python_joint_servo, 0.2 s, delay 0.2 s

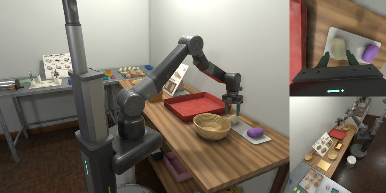R joints 18 60 59 -11 58 -10, 651 -301 72, -1 -17 -99, -5 -98 17, 56. Torso joints 509. Base. Camera -434 -629 615, 63 67 -39, 72 -69 -1
arm.servo_j([0.318, 1.054, 1.035, -0.194, 1.014, -0.166])
arm.gripper.move(0.056)
torso.move(0.509)
base.move(0.000, 0.000, 0.000)

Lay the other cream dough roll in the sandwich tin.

arm.servo_j([0.327, 1.112, 1.040, -0.202, 0.949, -0.159])
arm.gripper.move(0.070)
